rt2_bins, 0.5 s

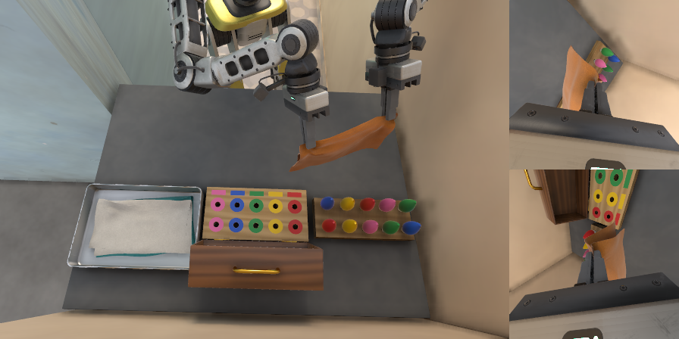R 590 -159 1027, 61 -5 -79, -79 6 -61, 2. L 608 45 1028, 61 -6 -79, 79 -7 61, 2. Base. Camera 783 -403 1561, -32 18 -93, 44 90 2

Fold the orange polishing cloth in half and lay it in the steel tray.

0 128 128 128 128 128 128 246 128 128 128 128 128 128 250 137 128 124
